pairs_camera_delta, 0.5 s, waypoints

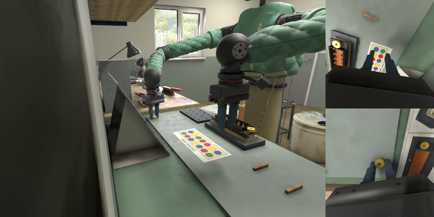R -46 41 912, 3 95 30, -82 20 -54, 25. L 193 46 508, 3 95 30, -89 16 -42, 31. Base. Camera 1193, -3 -95 -30

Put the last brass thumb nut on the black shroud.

R: position x=-1 y=-17 z=-6 rotation rx=+0.1 ry=+0.1 rz=+0.0 grip=-25 | L: position x=+0 y=+0 z=+0 rotation rx=+0.0 ry=+0.2 rz=+0.1
